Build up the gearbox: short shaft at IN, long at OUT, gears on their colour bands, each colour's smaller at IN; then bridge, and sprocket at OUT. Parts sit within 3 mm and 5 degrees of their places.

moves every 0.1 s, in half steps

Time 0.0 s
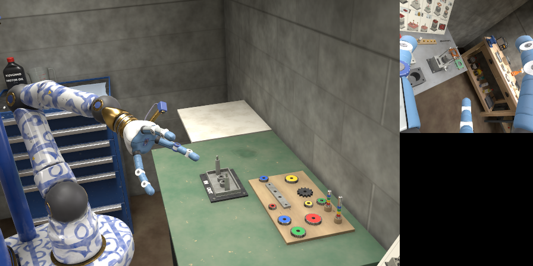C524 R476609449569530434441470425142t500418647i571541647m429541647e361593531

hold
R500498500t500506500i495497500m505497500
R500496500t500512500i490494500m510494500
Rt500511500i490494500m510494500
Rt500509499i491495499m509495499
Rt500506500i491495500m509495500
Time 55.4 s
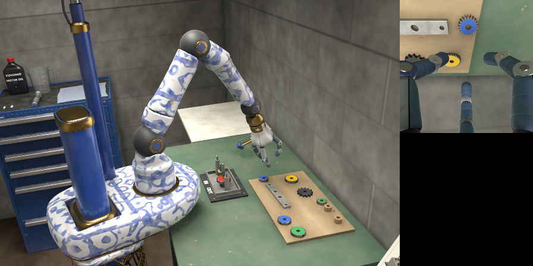C524 R554693598528595515521479596057t500463647i532518647m469518646e493570567

R586548493491498507500
R579550496489496517500
R567548498485496527500e570582525
R546544496486496531500e561582526
R525536501487496529500
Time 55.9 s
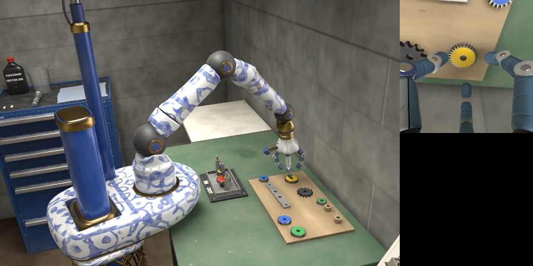C524 R575707596508600504520495598060t500462647i533519647m467519646e512590573

R511520500491498518500
hold
hold
hold
R501510498502500501500
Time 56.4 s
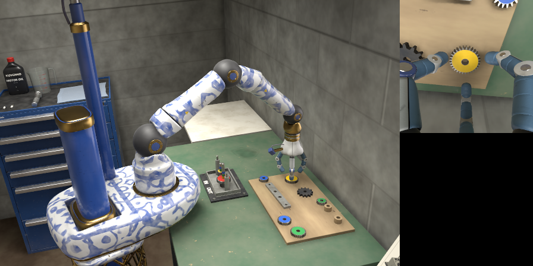C524 R576709595500600499519500598060t500462647i533519647m467519646e515596574

R501522496502498501500
R503526497
R500524500t500503500i498499500m502499500
R500518500t500505500i496497500m504498500
R500510500t500505500
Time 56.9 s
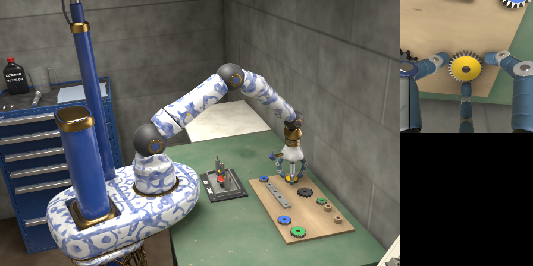C524 R576715595500600500518500598056t500465647i532518647m469518646e518600574

Rt500505500i496497500m504498500
Rt500505500i496498500m504498500
Rt500505500i496498500
Rt500505500i496498500m503498500
Rt500503499i496498499m503498499
Rt500509497i489494496m511494496
Rt500514494i482490492m518490492
Rt500515494i481489491m519489492
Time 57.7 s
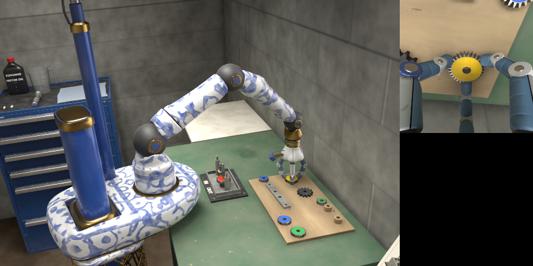C524 R576716595500600500518500598044t500471646i526515646m474516646e518600574

hold
hold
R487476499508500484500i482490492
R469452497513500471500
R440436494515502467500
R419438494513502471500
